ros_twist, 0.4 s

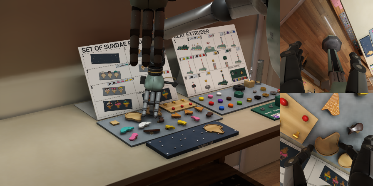R 424 -629 33, -1 0 -100, 15 99 0, 71, tips 0 -45 145, 23 100 131, 0 43 146, -23 101 131. L 449 185 507, 0 0 -100, 0 -100 0, 126, tips 0 76 145, 23 -74 147, 0 -74 147, -23 -74 147. Base. Camera 434 1120 765, 3 -93 -36, -100 -4 4

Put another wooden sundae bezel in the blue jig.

right_twist: {linear: {x: 0.000, y: -0.001, z: -0.007}, angular: {x: 0.00, y: 0.00, z: 0.00}}
right_gripper: {position: 0.066}
right_thumb: {thumb_x: 0.000, thumb_y: 0.008, thumb_z: 0.000}
right_index: {index_x: 0.000, index_y: -0.004, index_z: 0.004}
right_middle: {middle_x: 0.000, middle_y: -0.007, middle_z: 0.000}
right_ring: {ring_x: 0.000, ring_y: 0.000, ring_z: 0.000}
left_twist: {linear: {x: 0.000, y: 0.000, z: 0.000}, angular: {x: 0.00, y: 0.00, z: 0.00}}
left_gripper: {position: 0.126}
left_thumb: {thumb_x: 0.000, thumb_y: 0.000, thumb_z: 0.000}
left_index: {index_x: 0.000, index_y: 0.000, index_z: 0.000}
left_middle: {middle_x: 0.000, middle_y: 0.000, middle_z: 0.000}
left_ring: {ring_x: 0.000, ring_y: 0.000, ring_z: 0.000}
cmd_vel: {linear: {x: 0.000, y: 0.000}, angular: {z: 0.000}}
